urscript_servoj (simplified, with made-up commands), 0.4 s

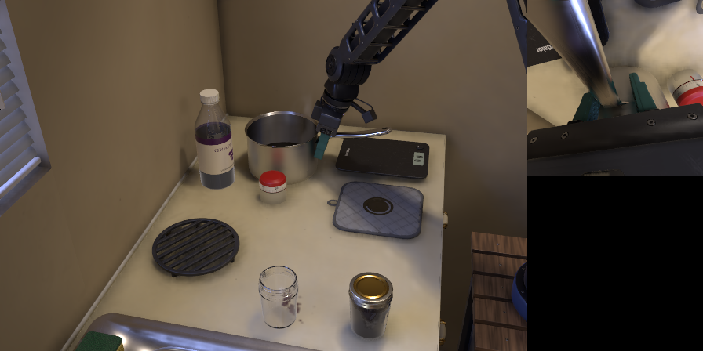R joints 10 18 -22 124 30 29 -56, 673 -352 67, 26 0 -97, 1 100 0, 42. Camera 454 865 789, 24 -80 -54, -96 -26 -4
servoj([0.1829, 0.3147, -0.3835, 2.1704, 0.5271, 0.5058, -0.9703])
rq_move(158)

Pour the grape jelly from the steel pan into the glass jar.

servoj([0.2007, 0.3406, -0.3609, 2.1720, 0.5578, 0.4795, -0.9975])
